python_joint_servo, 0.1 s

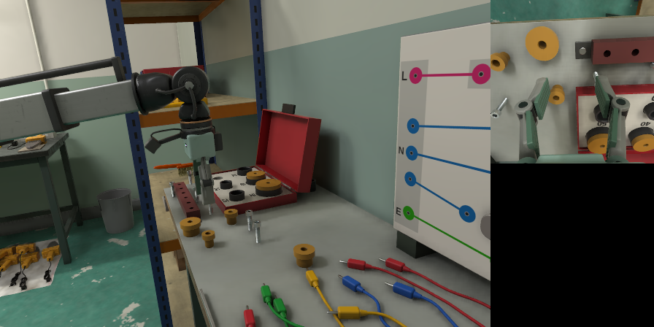R joints 16 96 128 130 0 -96 -16, 736 -199 68, 0 1 -100, 1 100 1, 57. Torso joints 524. Camera 611 -871 310, 30 92 -26, 94 -33 -8
arm.servo_j([0.284, 1.673, 0.128, 0.130, 0.007, -1.670, -0.272])
arm.gripper.move(0.057)
torso.move(0.524)

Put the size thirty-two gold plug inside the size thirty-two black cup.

arm.servo_j([0.341, 1.664, 0.114, 0.117, 0.002, -1.663, -0.328])
